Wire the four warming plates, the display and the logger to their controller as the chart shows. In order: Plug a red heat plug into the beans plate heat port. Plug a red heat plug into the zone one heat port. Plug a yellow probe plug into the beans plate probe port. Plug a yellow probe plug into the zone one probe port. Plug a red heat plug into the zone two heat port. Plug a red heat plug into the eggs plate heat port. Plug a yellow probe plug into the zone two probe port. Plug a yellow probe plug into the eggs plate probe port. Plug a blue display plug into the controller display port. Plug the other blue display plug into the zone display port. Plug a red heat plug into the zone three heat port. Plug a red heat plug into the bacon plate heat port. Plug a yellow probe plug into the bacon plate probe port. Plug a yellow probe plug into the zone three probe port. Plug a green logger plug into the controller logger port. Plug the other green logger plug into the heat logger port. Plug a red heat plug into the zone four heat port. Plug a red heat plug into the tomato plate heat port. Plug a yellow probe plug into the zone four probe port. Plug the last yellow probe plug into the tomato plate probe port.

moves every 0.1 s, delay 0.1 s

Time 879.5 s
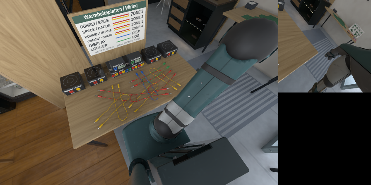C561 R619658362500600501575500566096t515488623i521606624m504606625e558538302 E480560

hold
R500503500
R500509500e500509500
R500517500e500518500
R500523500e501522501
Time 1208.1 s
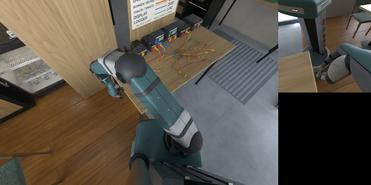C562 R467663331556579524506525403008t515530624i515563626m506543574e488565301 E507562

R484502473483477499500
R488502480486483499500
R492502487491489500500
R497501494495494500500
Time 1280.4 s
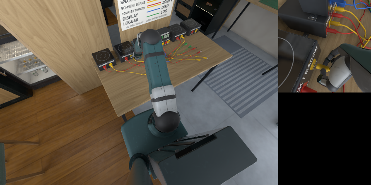C562 R482688442433570524573556538002t518534606i520557608m507545563e510576352 E477562

R497500505499502501500t502507497i501489493
R496499505t503509496i502487492
R496500505t503511495i502486491
R497499506t504512494i504485490
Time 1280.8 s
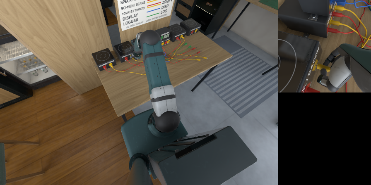C562 R481688443433570525574558536002t517534606i518557608m507545563e509577352 E477562

R496499507t504514493i504483489
R495499508t504515492i504483488
R495499508
R496499507
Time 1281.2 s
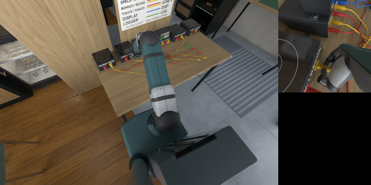C562 R480688445433570525573558536002t517534605i518557608m507545563e509579353 E477562

hold
hold
R499499503
R500500501500500500500t504511496i503487492
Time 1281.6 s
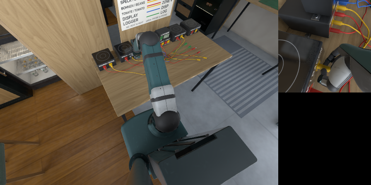C562 R480688445433570525573558535002t517534605i518557608m507545563e509578353 E477562

Rt501504498i501495497
Rt500499500i500501500
Rt500497500i500503500
Rt500494500i500504500
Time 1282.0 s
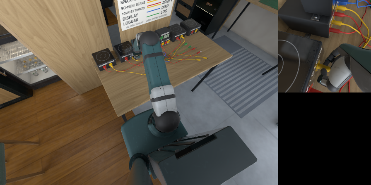C562 R480688445433570525574558535003t517534605i518559608m507545563e509578353 E477562

Rt500492501i499508499m500499505
Rt500496501i499508500m500498507
Ri499504500m500498507
Rm500500506
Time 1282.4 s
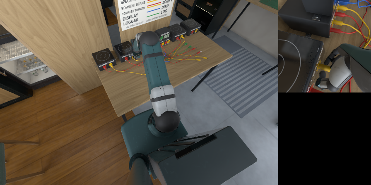C562 R480688445433570525574558535013t517527606i518566607m507544567e509579353 E477562

Ri500499500m500500502
Rm500500503
Rm499500503
Rm499501504
R500499500m500501504
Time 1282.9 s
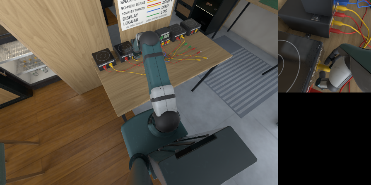C562 R480688445433570525574558535012t517527607i517566608m506543573e509578353 E477562

R505495498500501500500m500501504
R510489496
R513483493500502500500m500500501
R514479490500502500500m500500499
